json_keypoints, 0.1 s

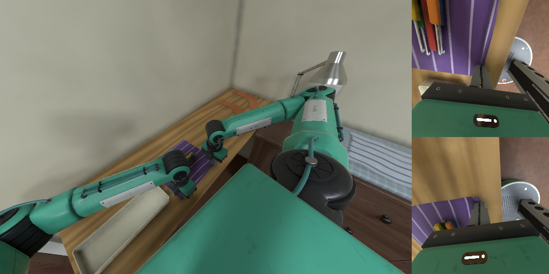R 365 -348 833, 0 0 -100, -99 -12 0, 2. L 343 -155 833, 0 -1 -100, -99 -12 0, 3. Base. Head -43 45. Camera 112 -58 1395, 51 -49 -71, -69 -73 0
{"right": {"points": [364.2, -347.5, 953.1, 375.7, -346.4, 833.1, 353.7, -349.0, 833.0]}, "left": {"points": [343.0, -154.3, 953.2, 331.1, -156.3, 833.2, 354.4, -153.6, 833.2]}, "base": [0.0, 0.0, 0.000], "head": [-0.758, 0.784]}

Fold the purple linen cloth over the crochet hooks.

{"right": {"points": [366.3, -347.9, 957.3, 379.0, -347.0, 837.4, 355.0, -349.7, 837.2]}, "left": {"points": [344.4, -154.1, 958.2, 331.1, -155.9, 838.2, 357.2, -152.8, 838.1]}, "head": [-0.756, 0.784]}
